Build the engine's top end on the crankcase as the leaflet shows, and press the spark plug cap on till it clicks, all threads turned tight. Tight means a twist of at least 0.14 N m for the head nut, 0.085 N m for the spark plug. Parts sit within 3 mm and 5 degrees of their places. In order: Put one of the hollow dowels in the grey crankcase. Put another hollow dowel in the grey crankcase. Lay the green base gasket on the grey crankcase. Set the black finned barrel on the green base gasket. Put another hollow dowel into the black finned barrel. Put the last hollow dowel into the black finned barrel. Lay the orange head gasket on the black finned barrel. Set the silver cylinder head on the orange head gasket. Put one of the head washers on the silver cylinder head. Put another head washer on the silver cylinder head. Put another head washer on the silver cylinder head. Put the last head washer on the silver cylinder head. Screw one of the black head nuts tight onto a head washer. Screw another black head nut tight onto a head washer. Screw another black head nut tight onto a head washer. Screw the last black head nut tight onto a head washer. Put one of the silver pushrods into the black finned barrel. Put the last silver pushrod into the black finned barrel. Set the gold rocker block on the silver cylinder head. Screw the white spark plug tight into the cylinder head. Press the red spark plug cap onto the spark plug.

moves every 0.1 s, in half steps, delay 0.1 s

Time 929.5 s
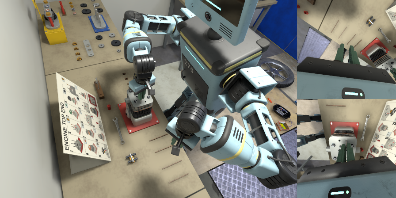C554 R500677375500600500422500437004e486626451 L537668314500600500425500566017e604636285

R500512500
R500512500e500498500
R500510500
R500510500
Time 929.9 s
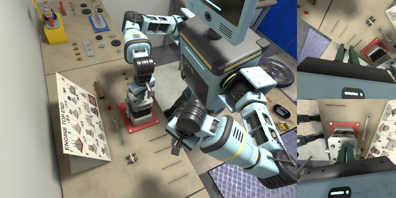C554 R500679375500600500422500437004e486626451 L537668314500600500425500566017e604636285

R500510500
R500512500
R500512500
R500512500
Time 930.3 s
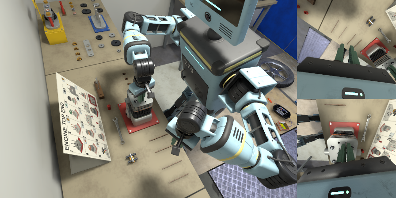C554 R500682375500600500422500437004e486628451 L537668314500600500425500566017e604636285

R500510498
R500510498
R500510500
R500512500
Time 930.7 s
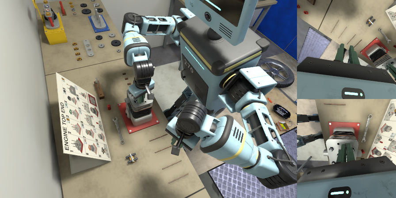C554 R500684375500600500422500437004e485629451 L537668315500600499425500566017e604636285

R500512500
R500512498
R500512498
R500512498
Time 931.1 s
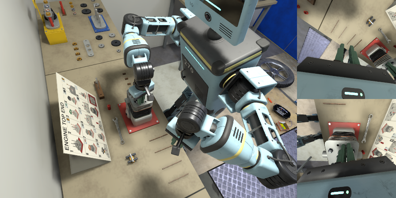C554 R500687375500600500422500437004e485630450 L537668315500600499425500566017e604636285

R500512498
R500500500
hold
hold
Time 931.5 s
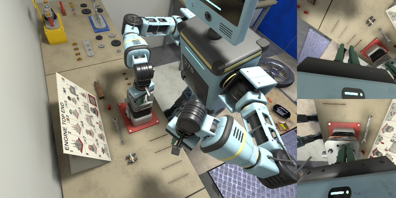C554 R500687375500600500422500437004e485630451 L537668314500600500425500566017e604636285

hold
hold
hold
R500500498500500500510
hold
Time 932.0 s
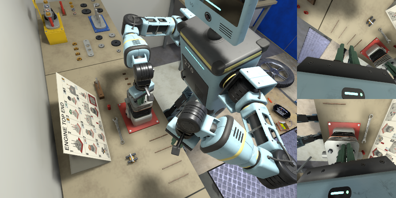C554 R500687375500600500422500437004e485630451 L537668314500600499425500566017e604636285

hold
hold
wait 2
R500484500
R500466500
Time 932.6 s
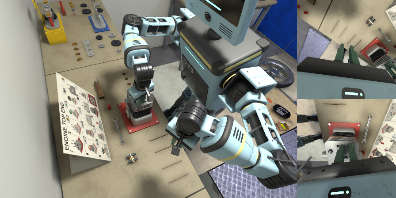C554 R500686375500600500422500437014e485630451 L537668314500600500425500566017e604636285

R500456502500492500500
R494460507500484500509
R474476521500474500500
R452498538500470500500
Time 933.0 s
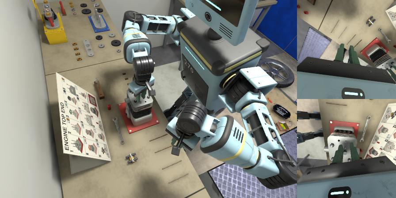C554 R498678377500600500430499429023e485626453 L537668314500600500425500566017e604636285

R426516558500470500500
R410524573500474500500
R403526579500480500500
R403526579500484500500
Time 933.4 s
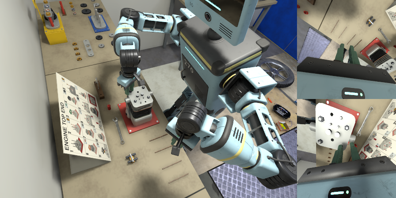C554 R480682391500600499445499417023e479631468 L537668314500600500425500566017e604636285

R403526579500486500500
R403528577500486500500e492514566
R403530577502488500500
R403528577502490500500
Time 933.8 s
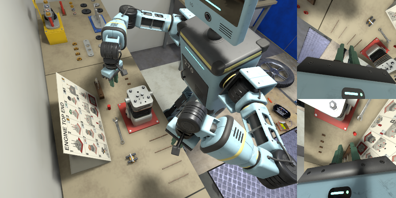C554 R459688408500600500453500412023e477635483 L537668314500600500425500566017e604636285

R405528578500490500500
R410530573500490502500
R423528564500492502500
R438524551500492502500
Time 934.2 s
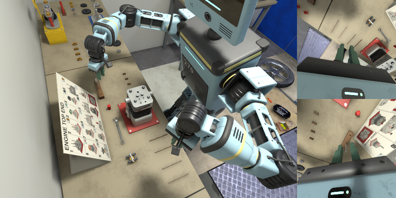C554 R440694424500600500460500409023e477639491 L537668315500600499425500566017e604636285

R457522533500494502500
R475522519500496500500
R490524508
R498522501
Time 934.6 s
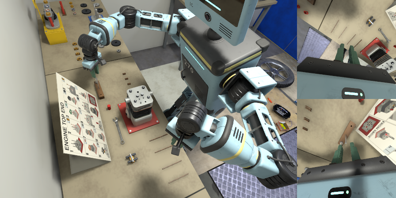C554 R434699429500600500463500407023e477642492 L537668314500600500425500566017e604636285

R500514500
hold
R500500500
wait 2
R502502500500498500500
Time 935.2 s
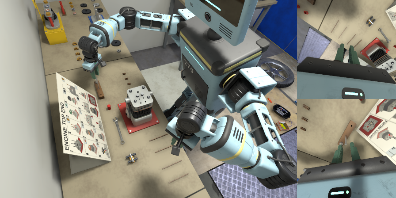C554 R434701429500600500463500407023e477643492 L537668314500600500425500566017e604636285

R501506502
R501510502
R501510502
R500510500
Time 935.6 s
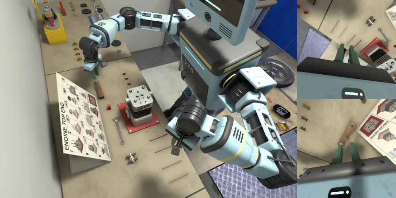C554 R434703429500600500464500407023e477644493 L537668314500600500425500566017e604636285

R500512500
R500512500
R500510500
R500510500
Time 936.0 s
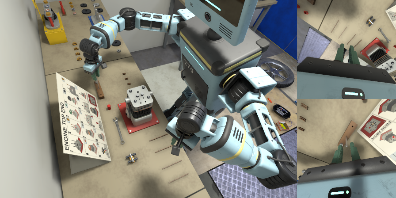C554 R434705429500600500464500407023e477645493 L537668314500600500425500566017e604636285

R500512500
R500512500
R500510500
R500508500
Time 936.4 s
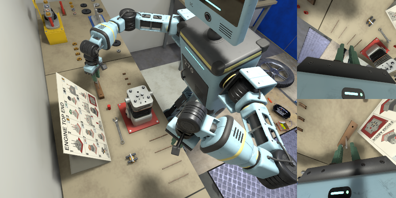C554 R434707429500600500464500407023e477646493 L537668314500600500425500566017e604636285

hold
hold
hold
R500500500502500500476
hold
